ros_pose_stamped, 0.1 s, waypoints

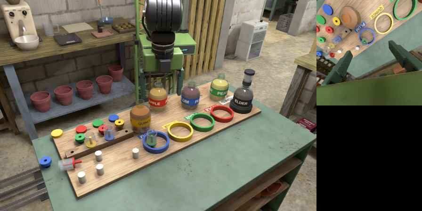R 974 -165 228, 0 0 -100, 0 100 0, 104. Base. Camera 1619 -300 638, -80 16 -58, 18 98 2
pose: {position: {x: 0.9744, y: -0.1645, z: 0.2276}, orientation: {x: 0.000, y: -1.000, z: -0.001, w: 0.000}}
gripper: {position: 0.1040}
base: {forward: 0.0000, left: 0.0000, turn_left: 0.000}

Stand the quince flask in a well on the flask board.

pose: {position: {x: 0.9744, y: -0.1640, z: 0.2276}, orientation: {x: 0.000, y: -1.000, z: 0.000, w: 0.000}}
base: {forward: 0.0000, left: 0.0000, turn_left: -0.041}
